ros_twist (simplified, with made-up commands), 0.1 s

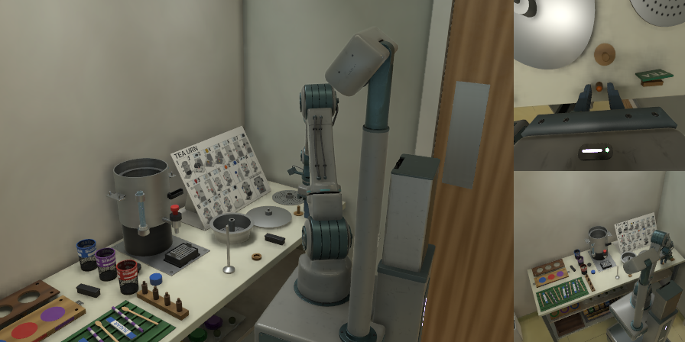R 253 -420 26, 0 0 -100, -18 -98 0, 29. Base. Camera -273 1097 842, 41 -83 -38, -90 -44 -1

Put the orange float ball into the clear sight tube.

twist: {linear: {x: 0.002, y: -0.002, z: -0.003}, angular: {x: 0.00, y: 0.00, z: 0.00}}
gripper: {position: 0.009}
cmd_vel: {linear: {x: 0.000, y: 0.000}, angular: {z: 0.00}}
